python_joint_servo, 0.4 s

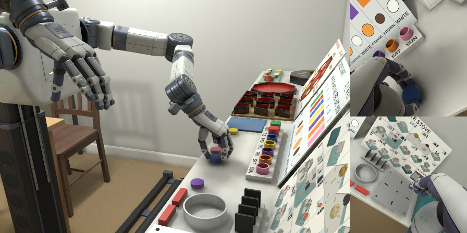R joints 86 80 -59 126 -101 86 -136, 460 -333 301, 0 0 -100, 100 0 0, 96, tips 15 -12 123, 21 106 124, 4 106 125, -13 107 122, -28 104 102. L joints 77 26 -99 95 39 -68 83, 598 56 18, 0 0 -100, -100 0 0, 27, tips 16 -28 123, 24 -70 125, 6 -71 124, -10 -40 63, -21 -40 57. Torso joints 685. Base. Camera 848 -796 459, -38 87 -33, 92 38 -5
right.servo_j([1.495, 1.393, -1.023, 2.193, -1.762, 1.505, -2.370])
right.gripper.move(0.096)
right.move_thumb(0.015, -0.012, 0.123)
right.move_index(0.021, 0.106, 0.124)
right.move_middle(0.004, 0.106, 0.125)
right.move_ring(-0.013, 0.107, 0.122)
right.move_little(-0.028, 0.104, 0.102)
left.servo_j([1.347, 0.458, -1.731, 1.657, 0.682, -1.189, 1.449])
left.gripper.move(0.027)
left.move_thumb(0.016, -0.028, 0.123)
left.move_index(0.024, -0.070, 0.125)
left.move_middle(0.006, -0.071, 0.124)
left.move_ring(-0.010, -0.040, 0.063)
left.move_little(-0.021, -0.040, 0.057)
torso.move(0.685)
base.move(0.000, 0.000, 0.000)

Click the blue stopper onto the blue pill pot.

right.servo_j([1.493, 1.392, -1.025, 2.193, -1.765, 1.503, -2.368])
left.servo_j([1.419, 0.500, -1.701, 1.664, 0.774, -1.194, 1.372])
left.gripper.move(0.012)
left.move_thumb(0.020, -0.065, 0.107)
left.move_index(0.022, -0.050, 0.119)
left.move_middle(0.005, -0.051, 0.117)
left.move_ring(-0.010, -0.040, 0.059)
left.move_little(-0.021, -0.040, 0.054)
torso.move(0.686)
